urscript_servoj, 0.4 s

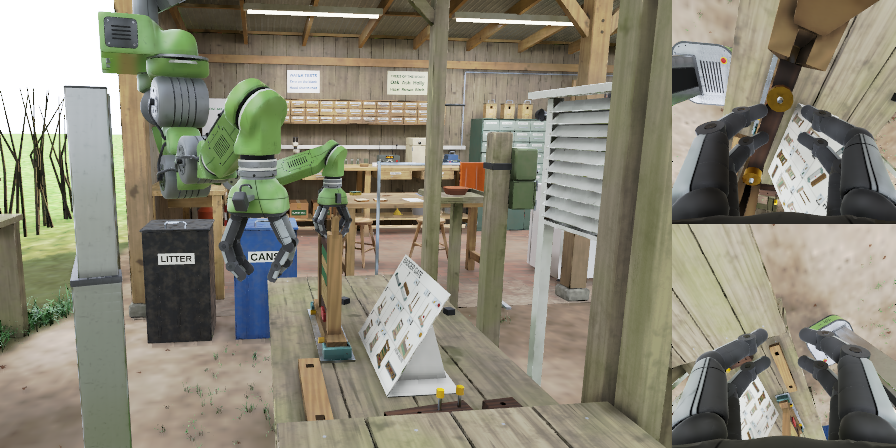R joints 83 8 86 20 118 152 -114, 140 -677 1137, 1 0 -100, -85 53 -1, 34, tips 19 -25 147, 18 25 147, -18 24 146, -18 -25 147. L joints -13 14 51 43 127 139 -37, 580 81 1027, 0 0 -100, 100 5 0, 37, tips 18 26 146, 18 -26 146, -18 -26 146, -18 25 147. Torso joints 831. Base. Camera -75 -1495 1364, 38 91 -18, 92 -39 1
servoj([1.4569, 0.1354, 1.5079, 0.3477, 2.0519, 2.6462, -1.9938]) # right
rq_move(186) # right
set_thumb([0.019, -0.025, 0.147]) # right
set_index([0.018, 0.025, 0.147]) # right
set_middle([-0.018, 0.024, 0.146]) # right
set_ring([-0.018, -0.025, 0.147]) # right
servoj([-0.2268, 0.2522, 0.8852, 0.7568, 2.2138, 2.4251, -0.6475]) # left
rq_move(181) # left
set_thumb([0.018, 0.026, 0.146]) # left
set_index([0.018, -0.026, 0.146]) # left
set_middle([-0.018, -0.026, 0.146]) # left
set_ring([-0.018, 0.025, 0.147]) # left
set_torso([0.831])
set_base([0.000, 0.000, 0.0000])

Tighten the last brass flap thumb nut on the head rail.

set_middle([-0.018, 0.025, 0.146]) # right
set_ring([-0.018, -0.024, 0.147]) # right
servoj([-0.2263, 0.2497, 0.8947, 0.7545, 2.2070, 2.4344, -0.6545]) # left
set_thumb([0.018, 0.027, 0.147]) # left
set_index([0.018, -0.027, 0.146]) # left
set_middle([-0.018, -0.026, 0.147]) # left
set_ring([-0.018, 0.026, 0.147]) # left
set_base([0.000, 0.000, 0.0005])
